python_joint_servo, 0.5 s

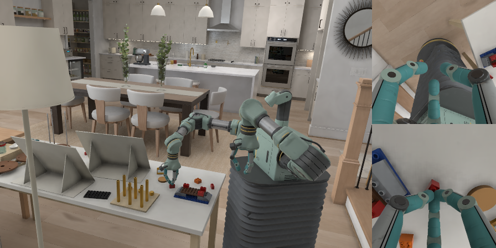R joints 94 38 -106 94 -115 92 -69, 528 -214 35, 0 -1 -100, 13 -99 1, 0, tips 0 -8 146, 7 4 147, -6 4 147. L joints 130 56 -88 118 -105 140 -13, 330 269 342, 0 0 -100, 87 -48 0, 24, tips 0 19 147, 18 -10 147, -18 -10 147. Torso joints 207. Base. Camera 799 1227 833, -22 -93 -29, -98 21 5
right.servo_j([1.646, 0.659, -1.850, 1.637, -2.007, 1.602, -1.207])
right.gripper.move(0.000)
right.move_thumb(0.000, -0.008, 0.146)
right.move_index(0.007, 0.004, 0.147)
right.move_middle(-0.006, 0.004, 0.147)
left.servo_j([2.274, 0.976, -1.528, 2.065, -1.839, 2.442, -0.230])
left.gripper.move(0.024)
left.move_thumb(0.000, 0.019, 0.147)
left.move_index(0.018, -0.010, 0.147)
left.move_middle(-0.018, -0.010, 0.147)
torso.move(0.207)
base.move(0.000, 0.000, 0.000)

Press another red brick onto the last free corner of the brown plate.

right.servo_j([1.687, 0.666, -1.834, 1.658, -1.988, 1.637, -1.180])
right.move_thumb(0.000, -0.001, 0.143)
right.move_index(-0.001, -0.001, 0.142)
right.move_middle(0.003, -0.001, 0.142)
